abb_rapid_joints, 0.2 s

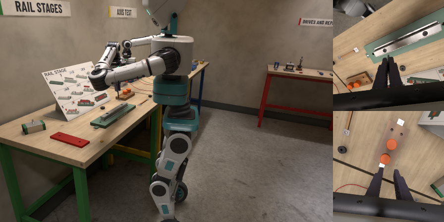R joints 117 76 -123 107 94 -81 118, 405 -415 122, 0 0 -100, 100 0 0, 28. L joints 72 13 -68 108 78 -99 56, 368 -40 160, 0 -21 -98, 55 82 -18, 5. Torso joints 391. Base. Camera -37 1278 588, 7 -92 -38, -99 -9 5
T_ROB_R: MoveAbsJ [116.6,76.5,-123.4,106.8,93.8,-81.2,118.4], vmax, fine, tool0;
T_ROB_R: g_MoveTo 28.5;
T_ROB_L: MoveAbsJ [72.0,13.4,-68.3,108.1,77.8,-99.3,56.0], vmax, fine, tool0;
T_ROB_L: g_MoveTo 5.4;
Set_torso [391.2];
Set_base [0.0,0.0,0.0];

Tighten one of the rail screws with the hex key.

T_ROB_R: MoveAbsJ [116.7,76.5,-123.3,106.8,93.9,-81.3,118.4], vmax, fine, tool0;
T_ROB_L: MoveAbsJ [76.2,10.3,-72.6,105.0,80.1,-99.2,77.3], vmax, fine, tool0;
T_ROB_L: g_MoveTo 0.0;
